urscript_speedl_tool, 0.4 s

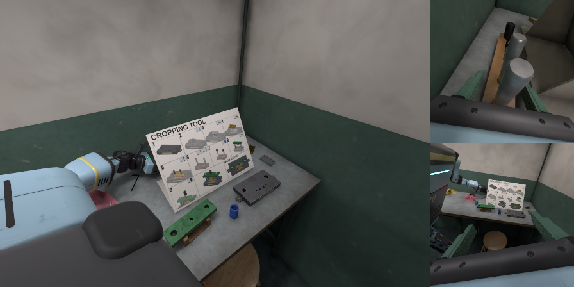R 399 231 -89, -60 15 79, 71 -35 61, 110. L -233 533 621, 73 47 50, 57 -1 -82, 72. Base. Head 42 34. Camera 553, 0 56 83, 100 0 0

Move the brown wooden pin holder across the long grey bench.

speedl(in_tool([0.000, 0.000, 0.000, 0.00, 0.00, 0.00]), a=5) # right
rq_move(0) # right
speedl(in_tool([-0.001, 0.000, 0.009, 0.00, 0.00, 0.00]), a=5) # left
rq_move(181) # left
set_base([0.000, 0.000, 0.000])
set_head([0.00, 0.00])
